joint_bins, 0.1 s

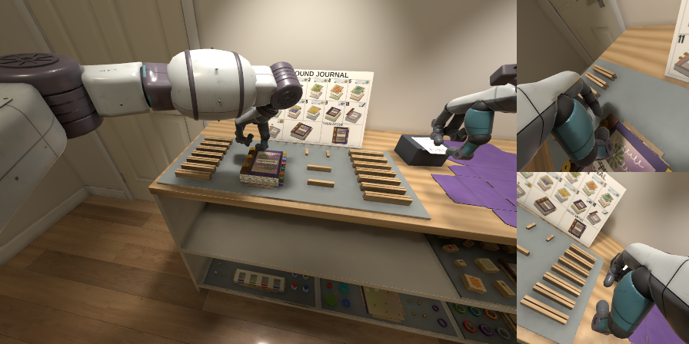R joints 152 70 -102 114 -104 71 -133, 742 -352 172, 0 0 -100, 100 -1 0, 16, tips 24 33 133, 26 84 136, 9 54 93. L joints 135 30 -98 92 68 -108 125, 838 145 69, 0 -1 -100, -38 -92 1, 12, tips 24 -35 133, 26 -81 135, 8 -54 93. Torso joints 271. Base. Camera 266 16 413, 78 15 -61, 18 -98 0

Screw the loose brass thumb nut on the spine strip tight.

129 128 128 128 129 128 128 34 128 128 128 128 128 128 128 128 128 135 121 115 117 148 128 151 26 128 128 128 128 128 128 128 128 128 127 128 128 128
